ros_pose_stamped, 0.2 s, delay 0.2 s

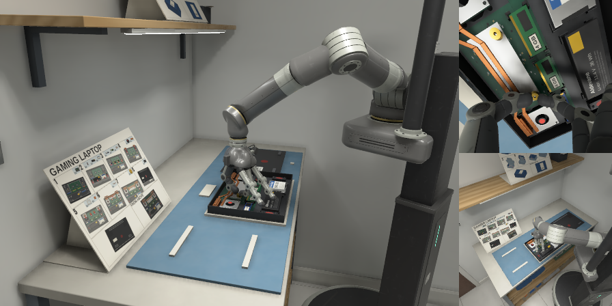R 386 420 45, -6 0 -100, -100 2 6, 7, tips 0 -17 159, 30 126 155, 0 13 161, -30 124 157. Base. Camera -390 1315 593, 64 -70 -32, -73 -68 2
pose: {position: {x: 0.3855, y: 0.4195, z: 0.0452}, orientation: {x: 0.698, y: -0.716, z: -0.021, w: 0.022}}
gripper: {position: 0.0073}
thumb: {thumb_x: 0.0000, thumb_y: -0.0171, thumb_z: 0.1593}
index: {index_x: 0.0303, index_y: 0.1265, index_z: 0.1554}
middle: {middle_x: 0.0000, middle_y: 0.0135, middle_z: 0.1614}
ring: {ring_x: -0.0303, ring_y: 0.1244, ring_z: 0.1573}
base: {forward: 0.0000, left: 0.0000, turn_left: 0.000}

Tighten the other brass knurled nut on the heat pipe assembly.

pose: {position: {x: 0.3853, y: 0.4183, z: 0.0440}, orientation: {x: 0.695, y: -0.718, z: -0.021, w: 0.024}}
gripper: {position: 0.0068}
thumb: {thumb_x: 0.0000, thumb_y: -0.0191, thumb_z: 0.1593}
index: {index_x: 0.0303, index_y: 0.1264, index_z: 0.1555}
middle: {middle_x: 0.0000, middle_y: 0.0144, middle_z: 0.1615}
ring: {ring_x: -0.0303, ring_y: 0.1254, ring_z: 0.1573}
